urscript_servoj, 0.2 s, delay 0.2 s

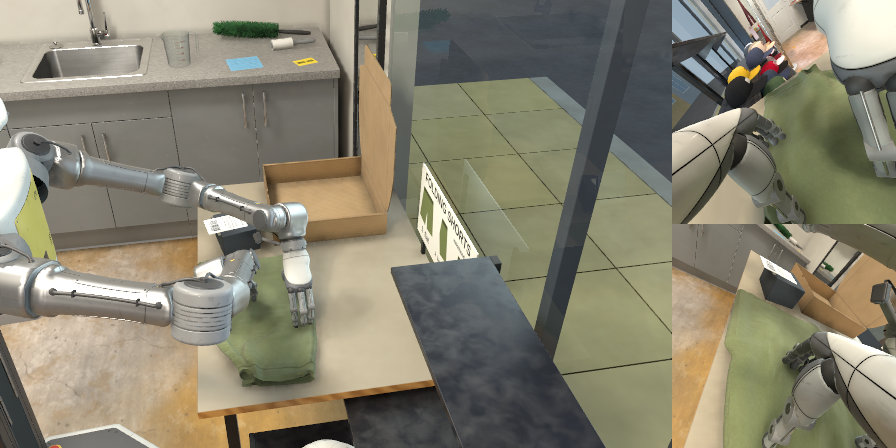R joints 80 42 -95 104 -120 32 -146, 522 12 22, 1 1 -100, 50 86 1, 98, tips 9 -6 134, 25 109 136, 6 108 135, -12 109 131. L joints 57 25 -51 80 81 -67 -38, 672 -12 23, 0 -1 -100, 0 100 -1, 99, tips 9 7 134, 25 -108 135, 7 -108 135, -12 -109 131. Torso joints 753. Base. Camera 474 -1244 1139, 20 80 -57, 97 -24 0
servoj([1.4031, 0.7417, -1.6661, 1.8085, -2.0903, 0.5507, -2.5452]) # right
rq_move(13) # right
set_thumb([0.009, -0.006, 0.134]) # right
set_index([0.025, 0.109, 0.136]) # right
set_middle([0.006, 0.108, 0.135]) # right
set_ring([-0.012, 0.109, 0.131]) # right
servoj([0.9950, 0.4374, -0.8918, 1.3952, 1.4211, -1.1683, -0.6637]) # left
rq_move(12) # left
set_thumb([0.009, 0.007, 0.134]) # left
set_index([0.025, -0.108, 0.135]) # left
set_middle([0.007, -0.108, 0.135]) # left
set_ring([-0.012, -0.109, 0.131]) # left
set_torso([0.753])
set_base([0.000, 0.000, 0.0000])

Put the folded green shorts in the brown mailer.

servoj([1.3915, 0.7352, -1.6679, 1.7994, -2.1020, 0.5460, -2.5440]) # right
set_index([0.025, 0.108, 0.135]) # right
servoj([0.9909, 0.4349, -0.8935, 1.3891, 1.4197, -1.1647, -0.6701]) # left
rq_move(13) # left
set_thumb([0.009, 0.006, 0.134]) # left
